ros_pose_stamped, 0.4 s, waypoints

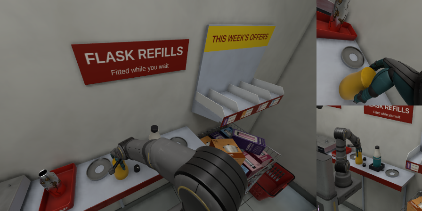R 422 136 95, 0 0 -100, 94 35 0, 71, tips 12 -2 105, 18 81 105, 4 81 106. Base. Camera 19 120 653, 75 -37 -54, -44 -90 0
pose: {position: {x: 0.4224, y: 0.1362, z: 0.0946}, orientation: {x: 0.572, y: 0.821, z: 0.000, w: 0.000}}
gripper: {position: 0.0708}
thumb: {thumb_x: 0.0123, thumb_y: -0.0024, thumb_z: 0.1050}
index: {index_x: 0.0180, index_y: 0.0810, index_z: 0.1053}
middle: {middle_x: 0.0038, middle_y: 0.0810, middle_z: 0.1056}
base: {forward: 0.0000, left: 0.0000, turn_left: 0.000}

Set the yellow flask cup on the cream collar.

pose: {position: {x: 0.4217, y: 0.1360, z: 0.0942}, orientation: {x: 0.572, y: 0.821, z: 0.000, w: 0.000}}
gripper: {position: 0.0626}
thumb: {thumb_x: 0.0123, thumb_y: 0.0006, thumb_z: 0.1050}
index: {index_x: 0.0180, index_y: 0.0744, index_z: 0.1053}
middle: {middle_x: 0.0038, middle_y: 0.0768, middle_z: 0.1056}
